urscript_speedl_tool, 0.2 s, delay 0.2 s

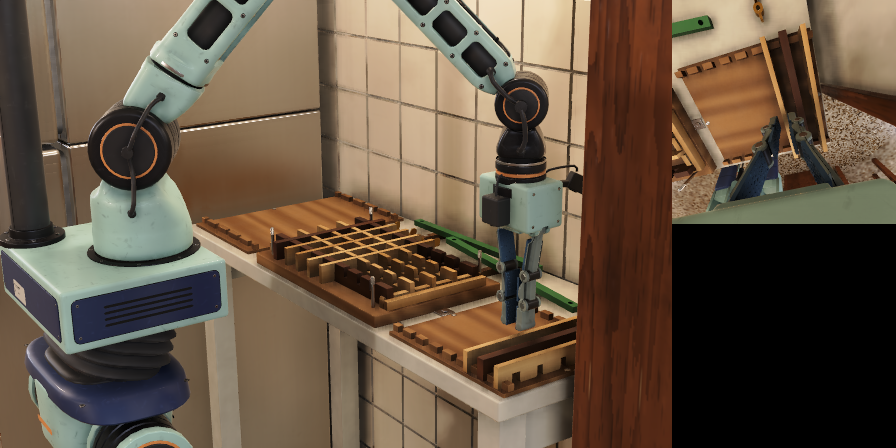R 226 528 1315, 1 100 0, 54 0 -84, 16. Base. Camera 590, -1 29 96, 100 3 0

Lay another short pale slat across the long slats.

speedl(in_tool([0.003, 0.005, 0.052, 0.00, 0.00, 0.00]), a=5)
rq_move(227)
set_base([0.000, 0.000, 0.00])
